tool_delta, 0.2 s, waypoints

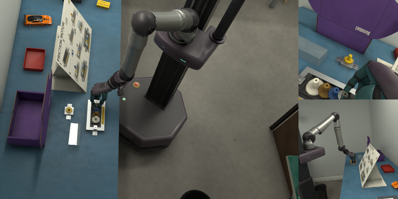R 69 1671 877, -4 95 -31, -100 -5 -2, 1, tips 15 36 124, 16 59 125, 7 44 69, -10 40 61, -21 40 55. Base. Camera 1730, 17 86 48, 98 -20 0

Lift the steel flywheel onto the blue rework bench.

R506501481500500500499t501506499i501494499m500500497r499502498l500501499
